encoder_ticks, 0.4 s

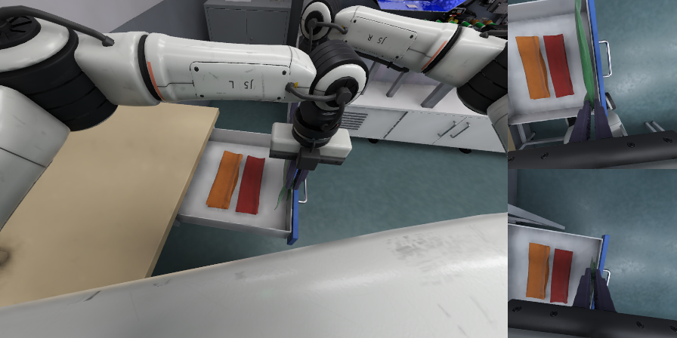R joints 92 37 -88 83 -89 94 -116, 531 -212 946, 0 0 -100, -31 -95 0, 7. L joints 98 -12 -92 86 -82 86 79, 325 -142 945, -1 0 -100, -31 -95 0, 8. Torso joints 354. Base. Head -10 56. Camera 140 -12 1311, 55 -10 -83, -17 -98 0
3091,2471,1050,2993,1036,3113,729,7,3164,1914,996,3028,1121,3029,2949,8,354,0,0,2048,1934,2684

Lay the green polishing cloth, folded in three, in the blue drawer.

3048,2487,1035,3002,1006,3068,721,7,3124,1892,952,3013,1085,2989,2955,7,354,0,0,2048,1933,2683
